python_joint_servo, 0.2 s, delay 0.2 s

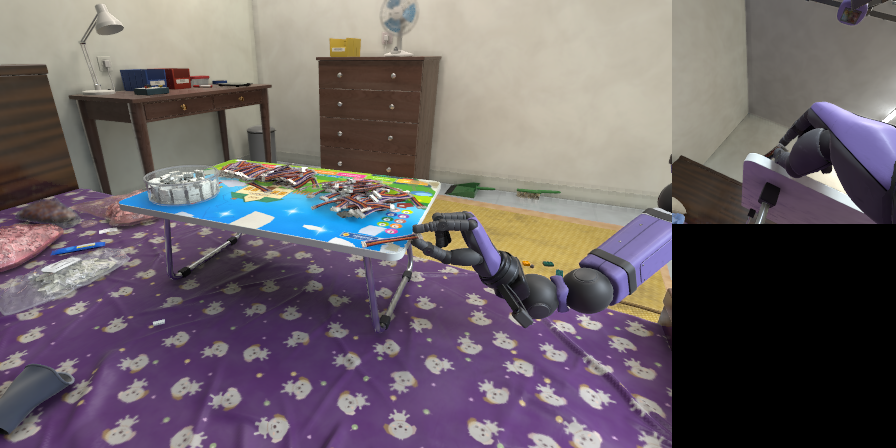R joints 5 -16 86 34 54 14, 400 -144 230, 88 -47 0, 0 -1 100, 0, tips 16 44 121, 16 65 122, 6 35 81, -8 30 71, -17 31 63. Torso joints 43. Base. Camera 760 292 494, -40 -82 -40, -90 44 -1
arm.servo_j([0.080, -0.280, 1.504, 0.586, 0.947, 0.243])
arm.gripper.move(0.000)
arm.move_thumb(0.016, 0.044, 0.121)
arm.move_index(0.016, 0.065, 0.122)
arm.move_middle(0.006, 0.035, 0.081)
arm.move_ring(-0.008, 0.030, 0.071)
arm.move_little(-0.017, 0.031, 0.063)
torso.move(0.043)
base.move(0.000, 0.000, 0.000)

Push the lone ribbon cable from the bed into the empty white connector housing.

arm.servo_j([0.072, -0.270, 1.473, 0.612, 0.963, 0.267])
arm.move_thumb(0.015, 0.043, 0.121)
arm.move_index(0.016, 0.066, 0.123)
arm.move_middle(0.007, 0.034, 0.079)
arm.move_little(-0.016, 0.031, 0.064)
